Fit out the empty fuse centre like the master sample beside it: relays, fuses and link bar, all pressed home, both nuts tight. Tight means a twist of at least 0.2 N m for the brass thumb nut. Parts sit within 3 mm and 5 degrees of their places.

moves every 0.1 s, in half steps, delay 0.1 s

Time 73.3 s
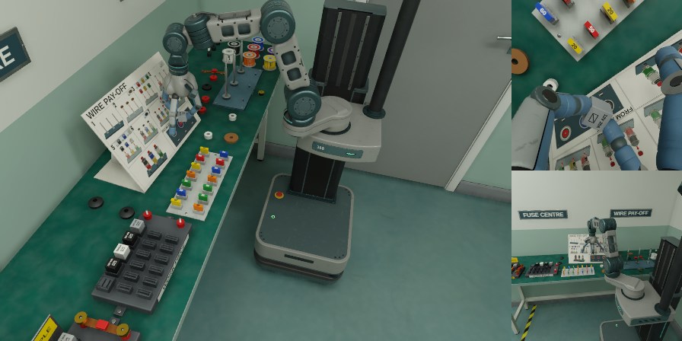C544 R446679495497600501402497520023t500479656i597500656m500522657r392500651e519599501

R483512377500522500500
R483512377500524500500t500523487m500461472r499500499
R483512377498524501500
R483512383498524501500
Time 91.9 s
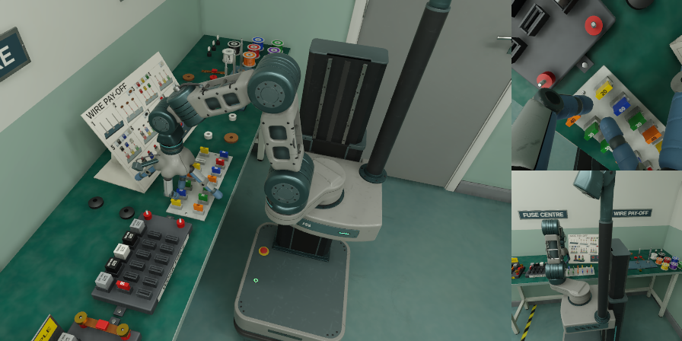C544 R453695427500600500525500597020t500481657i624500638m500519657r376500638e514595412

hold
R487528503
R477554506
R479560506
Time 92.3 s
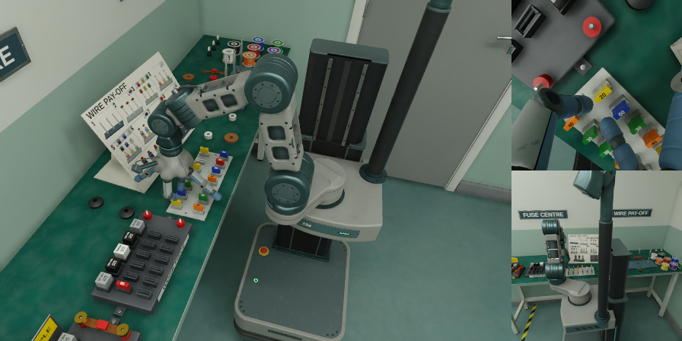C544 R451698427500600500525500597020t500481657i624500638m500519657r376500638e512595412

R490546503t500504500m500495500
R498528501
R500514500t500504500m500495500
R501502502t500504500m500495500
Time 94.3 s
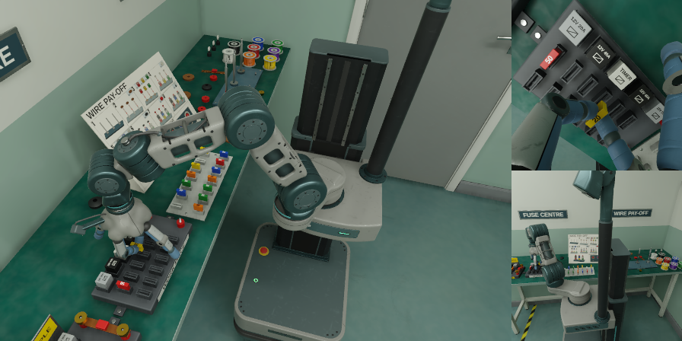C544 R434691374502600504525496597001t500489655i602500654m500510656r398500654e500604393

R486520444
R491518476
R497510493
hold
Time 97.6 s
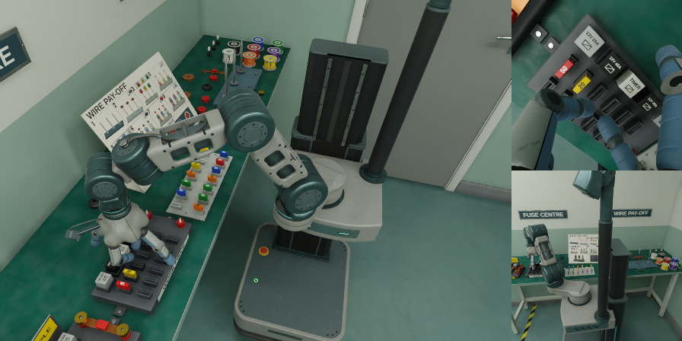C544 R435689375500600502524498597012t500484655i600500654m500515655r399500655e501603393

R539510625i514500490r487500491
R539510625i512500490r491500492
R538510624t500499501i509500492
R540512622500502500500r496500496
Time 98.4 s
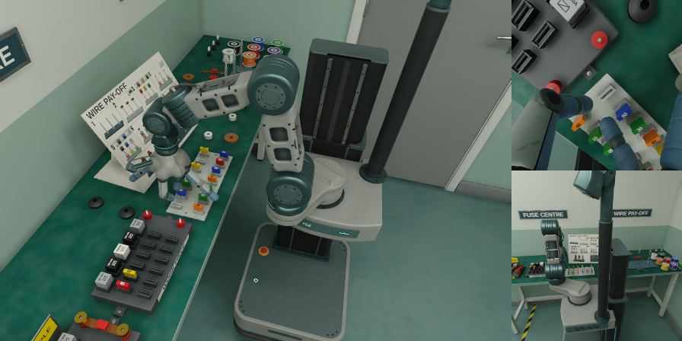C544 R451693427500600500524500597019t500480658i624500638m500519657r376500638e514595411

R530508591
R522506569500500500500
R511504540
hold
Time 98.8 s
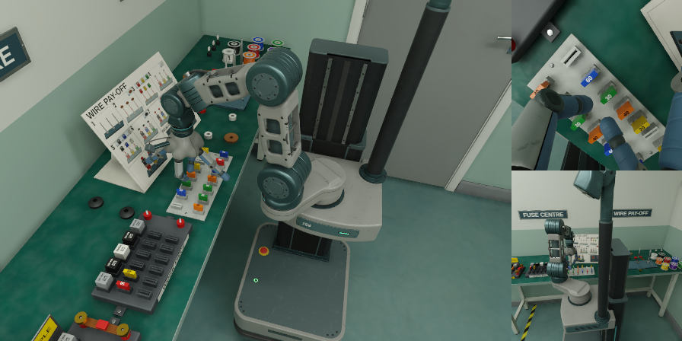C544 R457694446500600500524500597019t500481658i624500638m500519657r376500638e514595417

hold
hold
hold
R487528503
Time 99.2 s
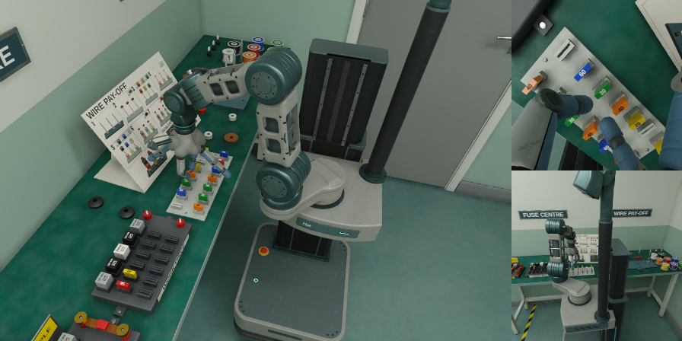C544 R458695448500600500524500597019t500481658i624500638m500519657r376500638e514595418

R475554504
R478560505
R490546500t500505500m500495500
R499528498
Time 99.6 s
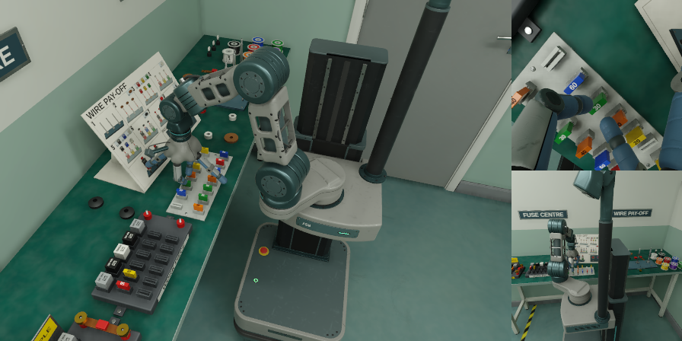C544 R454703449500600500524500597019t500481658i624500638m500519657r376500638e507596422

R500514500500500500500t500506500m500495500
Rt500506500m500495500
Rt500506500m500495500
Rm500497500
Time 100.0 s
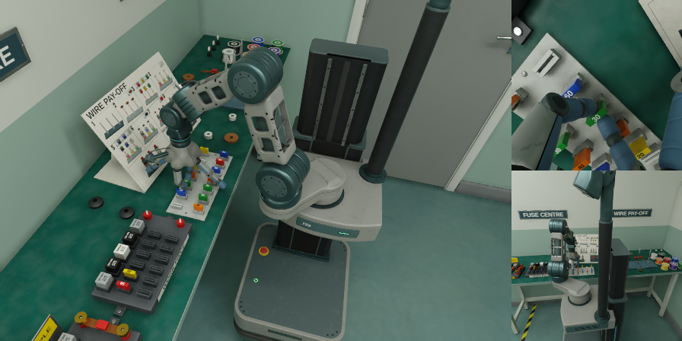C544 R454707449500600500525500597008t500487658i624500638m500514658r376500638e505597423

R502494499t500510494i499500501m500484491r501500501
R500462497t500519486i496500504m500470478r504500504
R497430490t500526480i493500506m500460466r507500506
R489422458t500525482i493500506m500462468r507500506
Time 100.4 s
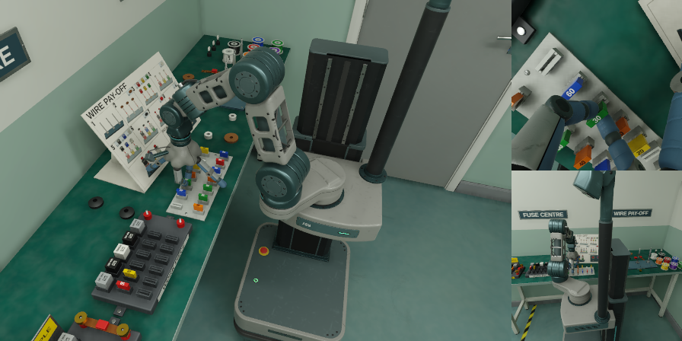C544 R454704448500600500525500597002t500490657i623500639m500512657r377500639e506597422

R480436424502500499500i493500506r507500506
R471462395i493500505r507500505
R470486383502500499500i493500505r507500505
R467500380i494500504m500462469r506500504
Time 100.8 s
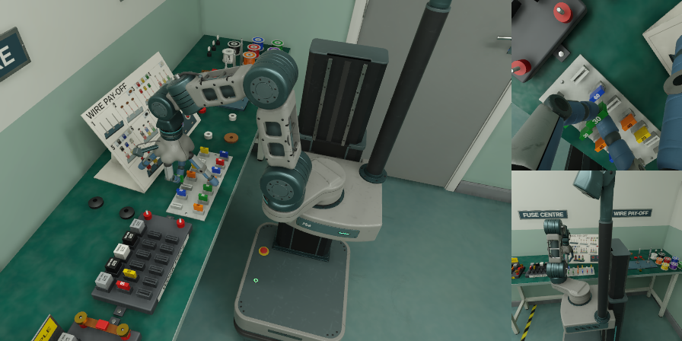C544 R450691435500600501525499597001t500491656i615500646m500511657r385500646e513595414

R467502380i493500504r507500505
R467502380500500500500
R470502380i494500504
R467502380501498502500i494500503r499500499
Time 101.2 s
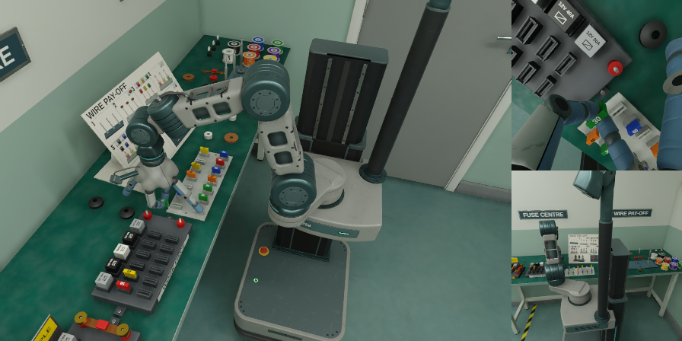C544 R444691409501600502525498597001t500491656i606500651m500511657r393500652e509597406

R469500381r497500498
R470502386500500500500
R474504398500500500500i497500501
R480514421i497500502
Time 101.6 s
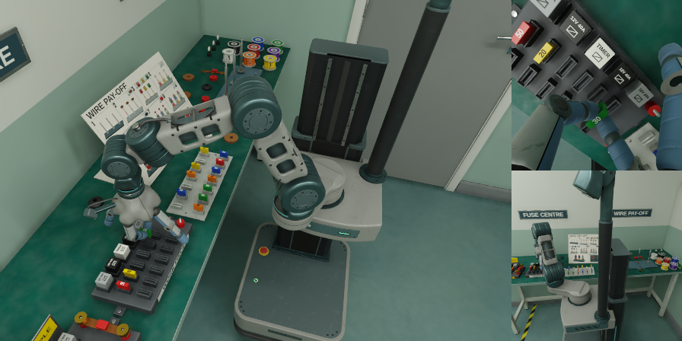C544 R437691385501600503525497597001t500491656i601500654m500511657r392500651e503602397

R486520444
R491518473500500500500i498500501r501500501
R495510494
hold
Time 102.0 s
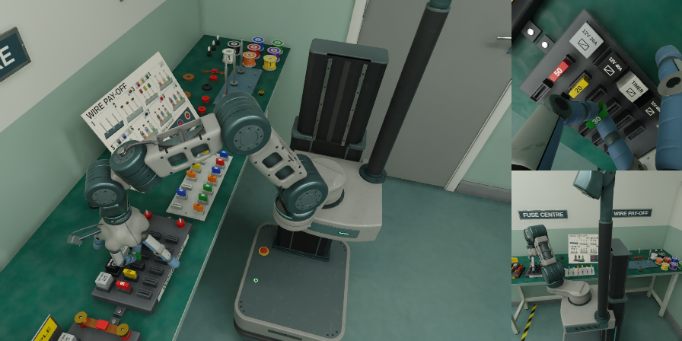C544 R434695372501600504524496597001t500491656i598500656m500511657r391500650e498606390

Rm500462468r499500499
hold
hold
R500506500t500528479m500457460
R500514500t500529478m500456458
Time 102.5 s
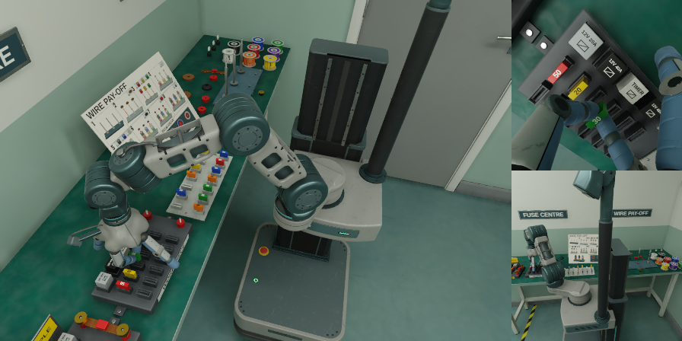C544 R434695372501600504524496597001t500491656i597500656m500511657r391500650e498606391

R502518499
R502520499
R500522500
R500522500
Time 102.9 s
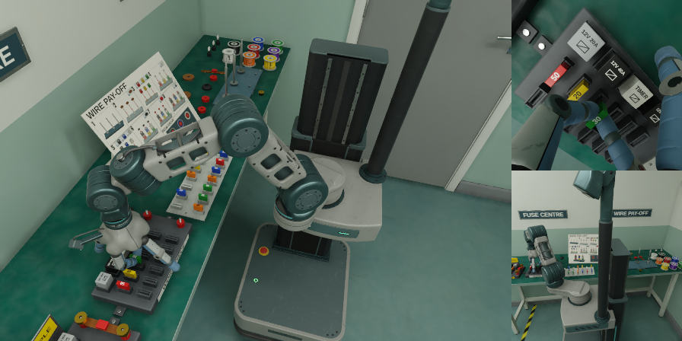C544 R434698372501600504524496597001t500491656i597500656m500511657r391500650e497607390

R500514500
R500508500
hold
hold
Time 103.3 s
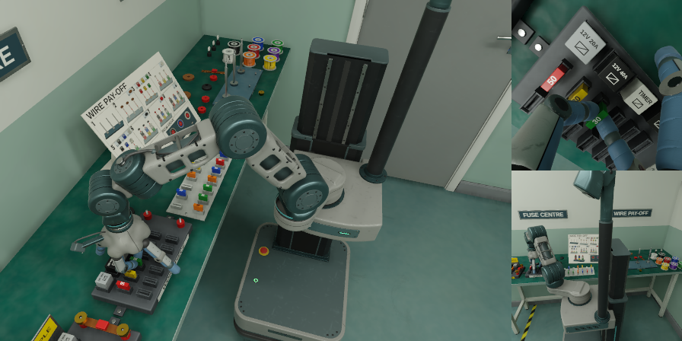C544 R434701372501600504524496597001t500491656i597500656m500511657r391500650e496607390

R500512500
R500520500
R500524500
R500524500
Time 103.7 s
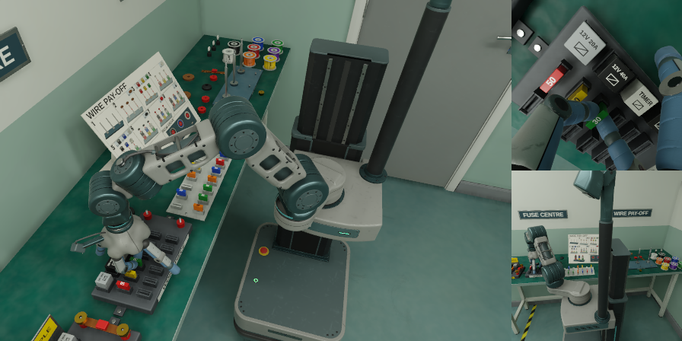C544 R433702372501600504524496597001t500491656i597500656m500511656r391500650e496608390

R500520500500500500500t500530477m500457460
R500520500
hold
hold
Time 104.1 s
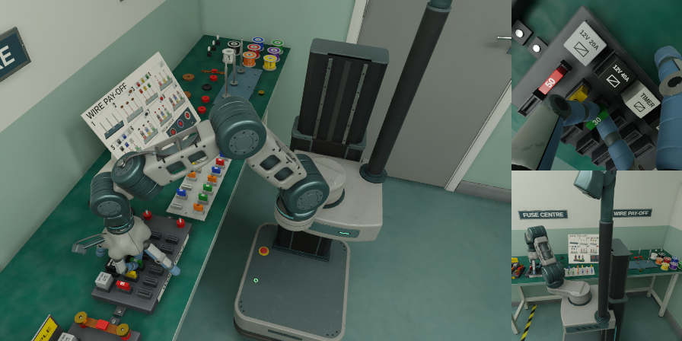C544 R433702372500600503524497597000t500491655i597500656m500511656r391500650e496608390

R501510502t500516490m500475483
R501500502t500499500m500499500
R500498500t500498500m500502500
R501492502t500500499m500501500
R502464506t500499499m500502499
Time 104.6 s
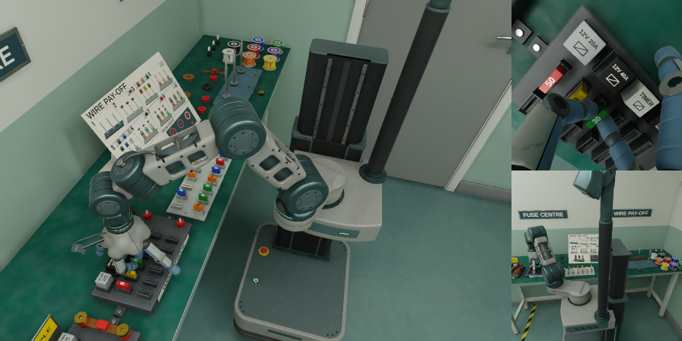C544 R434702372501600503524496597006t500489656i597500656m500513657r391500650e496608390

R508436519t500496499i502500499m500503499r499500499
R520442556t500494500i514500492m500505500r492500494
R529470590498500501500t500494502i515500491r490500492
R534494609497500500500t500496502i515500491r490500492
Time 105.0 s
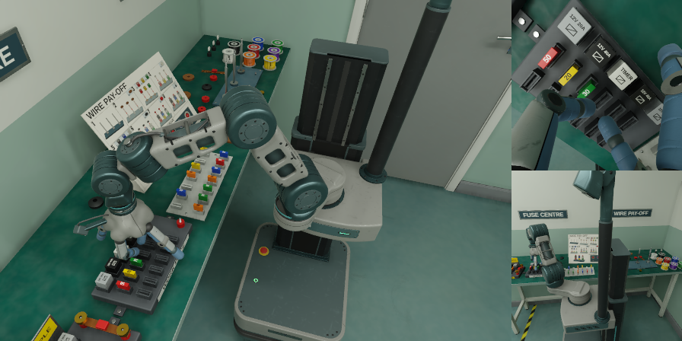C544 R436692380500600503524497597014t500484656i604500653m500517657r387500648e501604393

R536504615i513500491r493500494
R538508614i511500492m500501500r494500495
R539506615500500500500i509500492
R539506615i506500495
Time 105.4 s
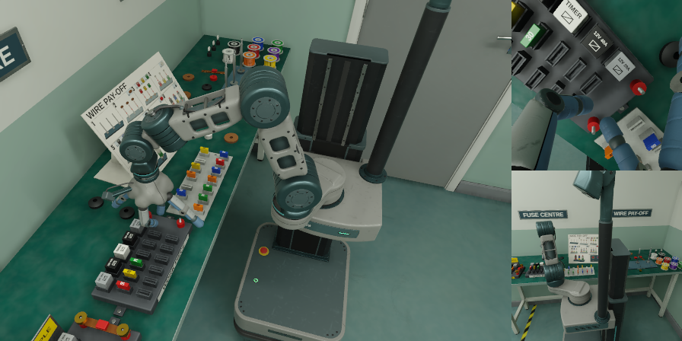C544 R444693403500600502524498597019t500481657i619500642m500519657r378500640e509598403

R538506614499500498500r499500499
R536508605499500498500
R532506597
R527504581500502500500
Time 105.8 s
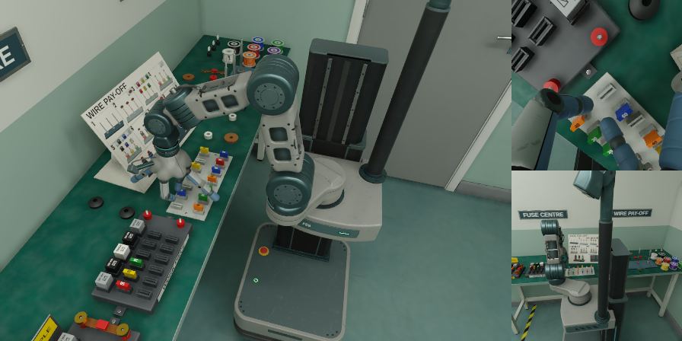C544 R452694426500600500524500597019t500481657i624500638m500519657r376500638e514595411

R522504562
R512502534
hold
R498500501
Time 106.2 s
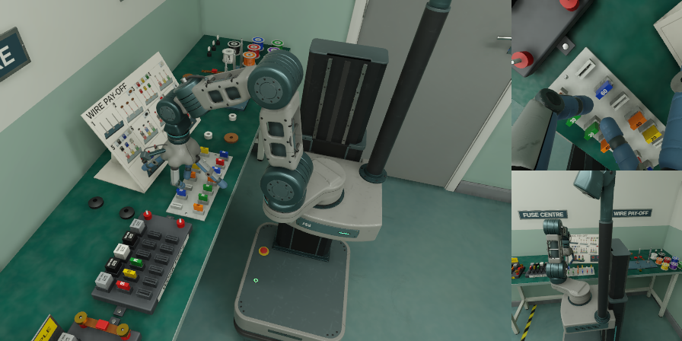C544 R456695437500600500525500597019t500481657i624500638m500519657r376500638e515595414

hold
R500500500
R493516501
R480542504
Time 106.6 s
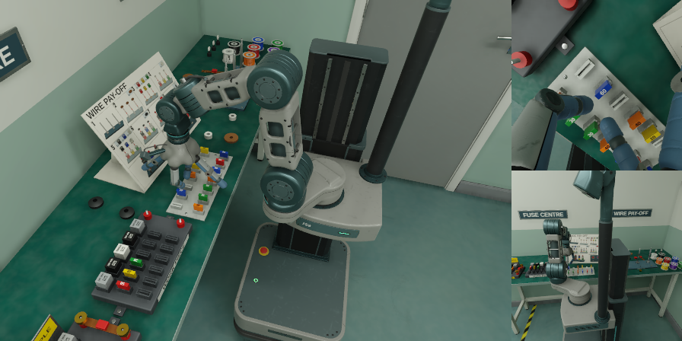C544 R455695437500600500525500597019t500481657i624500638m500519657r376500638e515595414

R477558506
R485554504
R496538501t500505500m500496500
R500520500
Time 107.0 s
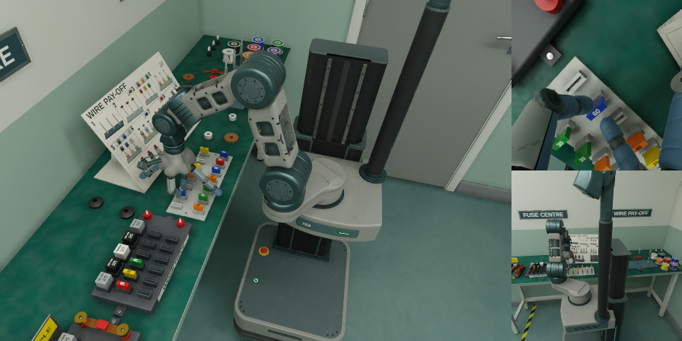C544 R452705438500600500525500597019t500481657i624500638m500519657r376500638e506597418

Rt500505500
Rt500505500m500496500
Rt500505500m500496500
R500500500t500505500m500496500
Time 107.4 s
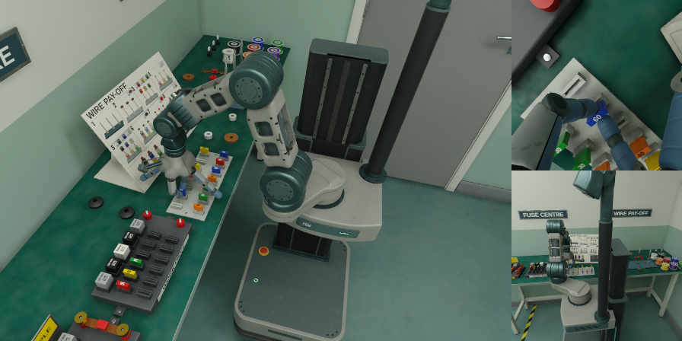C544 R452707438500600500525500597008t500488658i624500638m500515657r376500638e505598418

R499482498t500505497m500493496
R500450497t500514491i497500502m500478486r503500502
R494426479t500523483i494500505m500465473r506500505
R487426449t500525482i493500506m500463470r507500506
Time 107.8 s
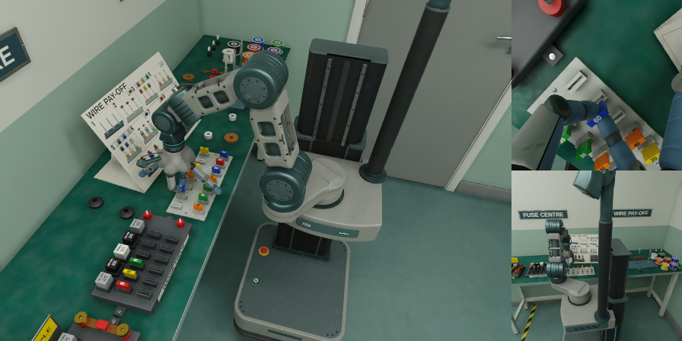C544 R452700438500600500525500597003t500491656i622500640m500513657r378500640e508597417

R477446418502498499500i493500505m500463470r507500505
R472474399t500523484i493500505r507500505
R470494390502500499500i493500505m500463470r507500505
R469502389i493500505r507500505
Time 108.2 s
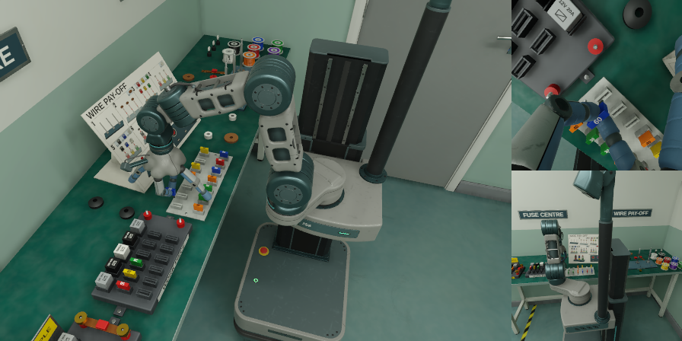C544 R447691420500600501524499597001t500492655i614500646m500512656r386500646e512596411

R468500387i493500505r507500505
R471500387501498502500i493500504r507500504
R472502392503498500500t500522484i493500504r507500504
R472502399i493500504r506500503
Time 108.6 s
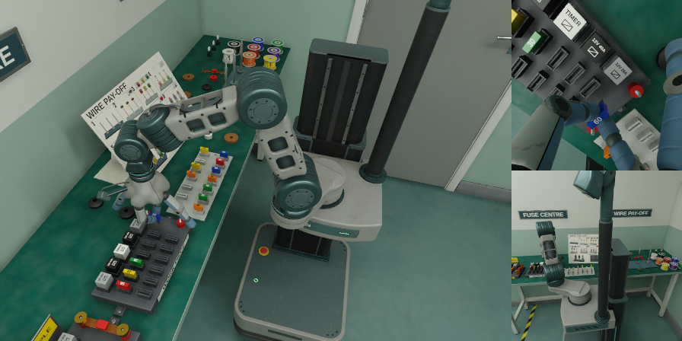C544 R440691397501600503524497597001t500492655i606500652m500512656r394500652e507598403

R476508416i493500503r506500503
R485518440
R491520463t500522485r504500502
R496514485
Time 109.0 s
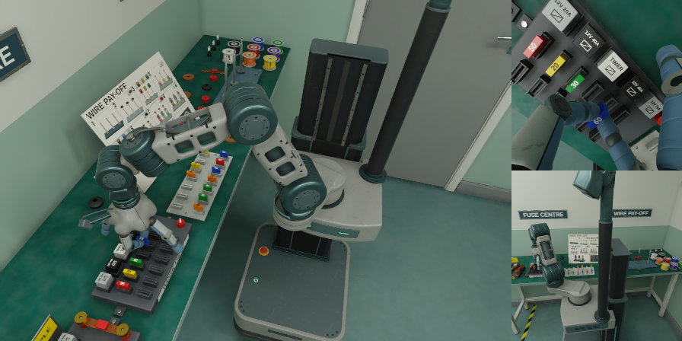C544 R436694381501600504524496597001t500492655i598500655m500512656r400500655e501603395

R499506498
hold
hold
hold
hold
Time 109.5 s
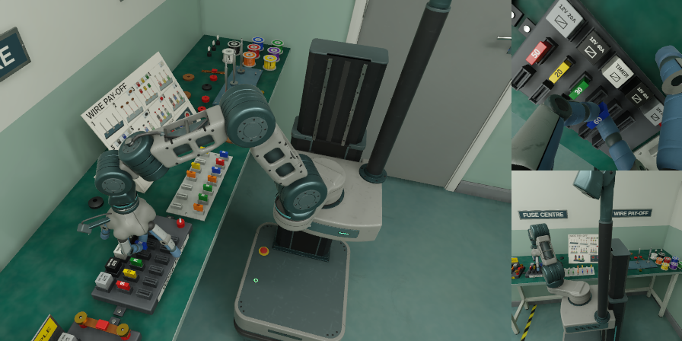C544 R436695380501600503524497597001t500492655i598500655m500512656r402500656e501603394

hold
R501500502i500500501m500462469
hold
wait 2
R497508497503500500500t500526481m500457461
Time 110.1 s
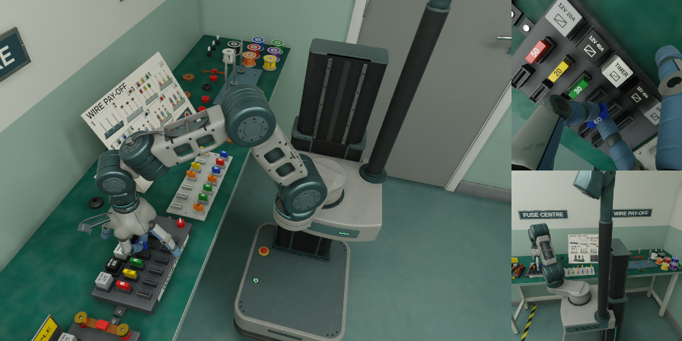C544 R436695380501600503524497597001t500492655i598500656m500512656r402500656e501603394

R496514495504500499500t500527480i500500499m500456459
R497520497
R500520500
R501522502
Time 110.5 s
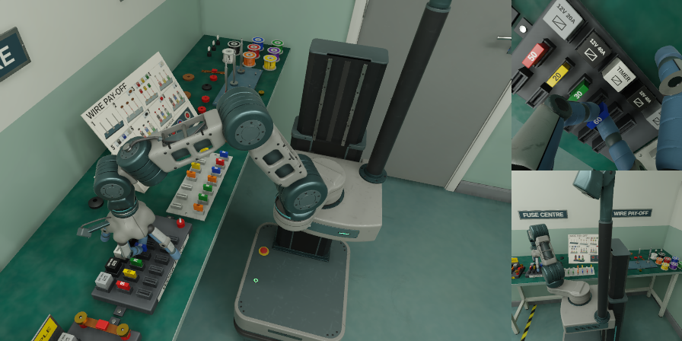C544 R435697380501600505524495597001t500492655i597500656m500512656r402500656e499604393

R500522500
R500516500
hold
hold
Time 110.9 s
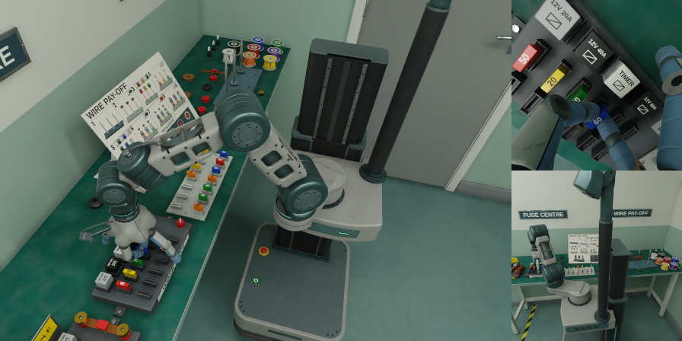C544 R435701380501600505524495597001t500492655i598500655m500512656r402500656e498605393

R500512500500500500500
R500520500
R500524500
R500522500
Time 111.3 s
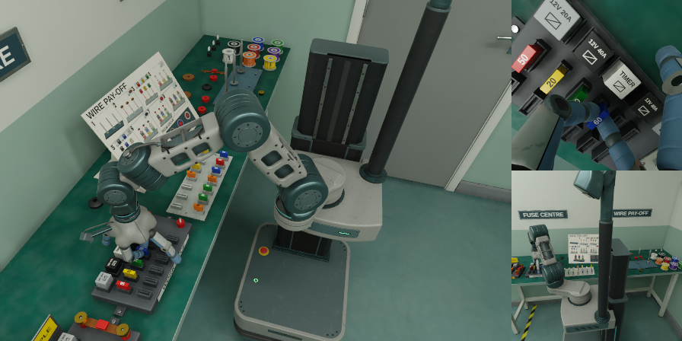C544 R435702380501600505524495597001t500492655i598500655m500512656r402500656e498606393

R500522500t500528478i500500501m500457461
hold
hold
R500510500t500515491m500475484
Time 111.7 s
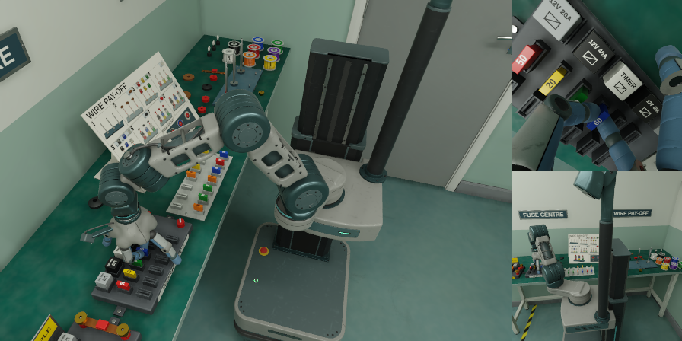C544 R435702380500600505524495597000t500492655i598500656m500512656r402500656e498606392

R500500500t500500501i500500499m500501500
R500498500t500498500m500502500
Rt500496500m500503500
Rt500497499m500502499
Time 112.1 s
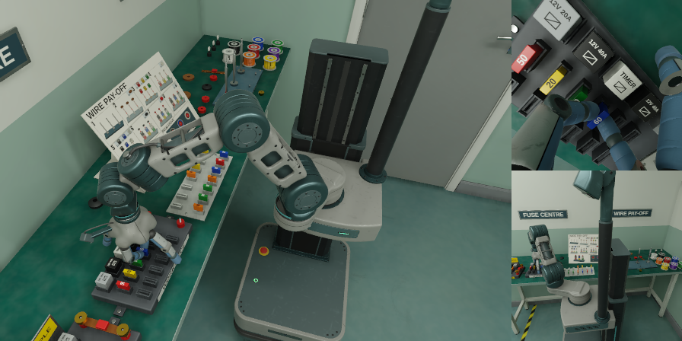C544 R435702380501600505524495597005t500491656i598500656m500514657r402500656e498606393

R501496502t500500499m500499500
R502466506t500497500m500501499
R507438518501500502500m500501500
R517444553501500504500t500498500m500501500
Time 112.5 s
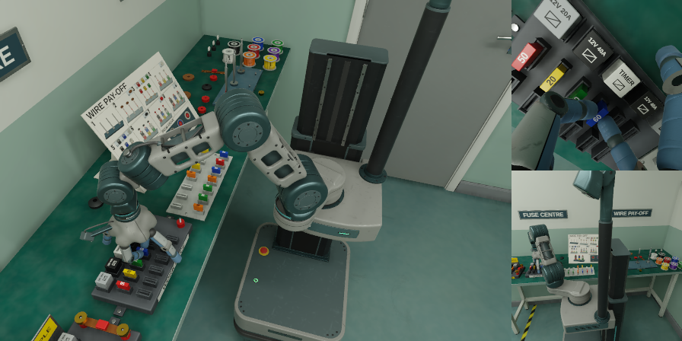C544 R436700380501600505524495597009t500488655i598500655m500515656r402500656e499605393

R530470589499500506500t500496502i511500495m500502501r487500493
R535492608499500506500t500496502i519500489m500503501r483500490
R539500612499500506500t500496502r483500489
R539506612502500506500t500497501i514500490m500502501r486500490
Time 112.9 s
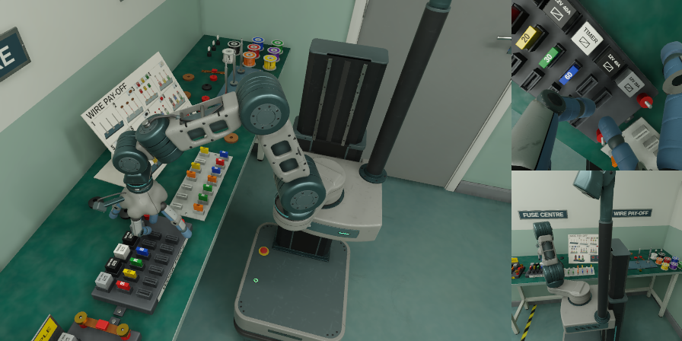C544 R441692396497600504524497597014t500484656i607500651m500517656r393500651e509598400

R539506612502500506500i510500492r489500491
R539506612501502507500i508500494
R539506612501502507500r495500496
R539506612502500506500
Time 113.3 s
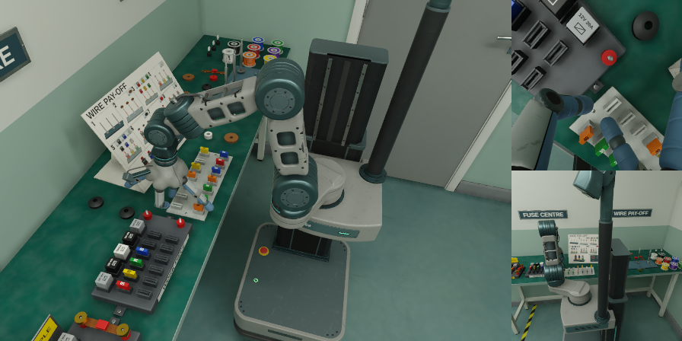C544 R449693420491600505524498597019t500481657i621500640m500519657r379500640e518595407

R538506611501500504500i501500499
R538506611499500506500
R538504611501500507500
R537504606501500507500
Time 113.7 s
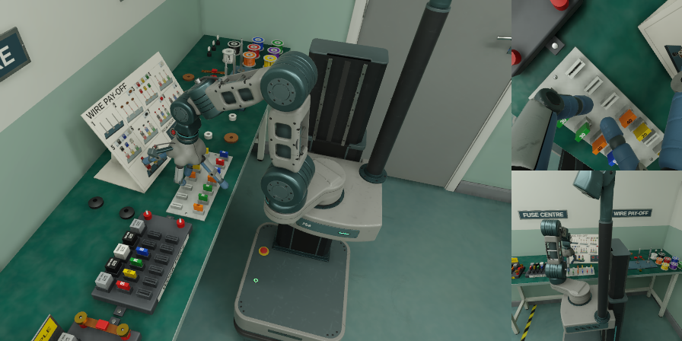C544 R457694443487599504524499597019t500481657i624500638m500519657r376500638e522594412

R534506596501502504500
R528506580501502504500
R521502561
R512500534501500502500
